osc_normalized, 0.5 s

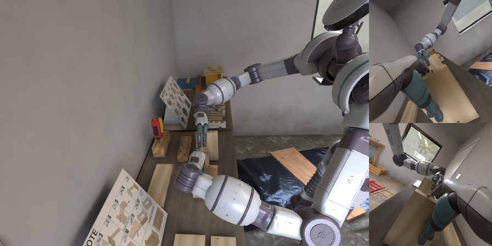R 620 -79 975, 0 47 -88, 1 88 47, 119, tips 22 -14 152, 30 128 154, 6 130 155. L 623 139 973, 0 -47 -88, 2 88 -47, 119, tips 21 14 152, 30 -130 154, 6 -131 155. Base. Camera 531 980 1704, 15 -86 -49, -99 -12 -9

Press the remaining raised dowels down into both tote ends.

[0.019, 0.002, -0.011, 0.003, -0.004, 0.004, -1.00, 0.000, 0.000, 0.000, 0.000, 0.000, 0.000, 0.000, 0.000, 0.000, 0.017, 0.002, -0.007, 0.000, 0.000, 0.000, -1.00, 0.000, 0.000, 0.000, 0.000, 0.000, 0.000, 0.000, 0.000, 0.000, 0.000, 0.000, 0.000]
